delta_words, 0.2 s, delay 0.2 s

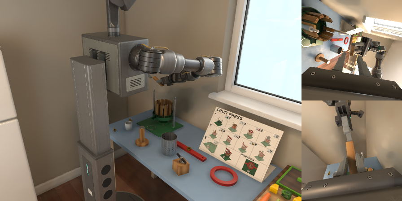R 71 540 1613, -63 37 69, 74 0 67, 23. L 5 513 1685, 62 37 -69, 26 -93 -27, 35. Base. Camera 1667, 0 40 92, 100 -1 0

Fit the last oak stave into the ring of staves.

R right 1 close 23 L right 10 down 4 near 10 tipaway 0
